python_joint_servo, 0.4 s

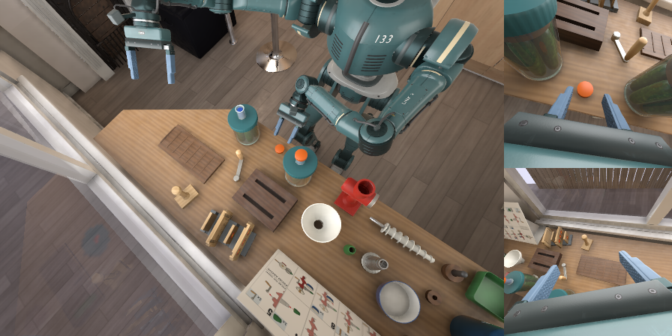R joints 107 53 -67 63 -87 84 -12, 613 -386 403, 64 29 -71, 41 -91 -1, 110. L joints 85 -2 -103 108 -138 97 115, 412 -79 63, 69 2 -73, 4 -100 1, 54. Torso joints 409. Base. Camera 754 185 885, -18 -32 -93, -63 77 -14
right.servo_j([1.873, 0.926, -1.174, 1.097, -1.520, 1.460, -0.204])
right.gripper.move(0.110)
left.servo_j([1.490, -0.037, -1.805, 1.882, -2.414, 1.695, 2.013])
left.gripper.move(0.054)
torso.move(0.409)
base.move(0.000, 0.000, 0.000)

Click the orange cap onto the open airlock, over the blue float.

right.servo_j([1.872, 0.926, -1.174, 1.096, -1.520, 1.459, -0.204])
left.servo_j([1.480, -0.027, -1.816, 1.864, -2.428, 1.670, 2.001])
